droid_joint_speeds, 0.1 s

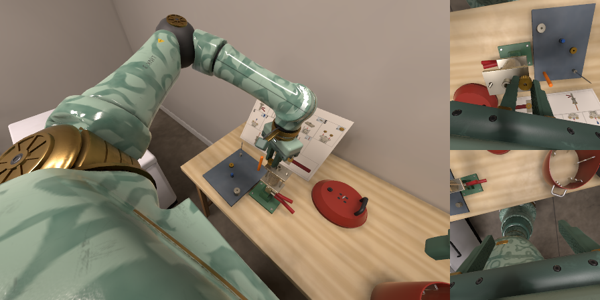R joints 145 42 -105 129 161 -101 111, 306 -150 430, 0 0 -100, 0 -100 0, 110. L joints 113 37 -115 112 121 -85 75, 440 161 232, 1 2 -100, 35 94 2, 22. Torso joints 348. Base. Camera 118 56 622, 47 47 -75, 71 -70 0

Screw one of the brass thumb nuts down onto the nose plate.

[0.00, 0.01, 0.00, 0.00, 0.00, 0.00, 0.00, 0.00, -0.23, 0.03, 0.29, -0.04, 0.03, -0.35, -1.84, 0.84, 0.000, 0.000, 0.000, 0.00]
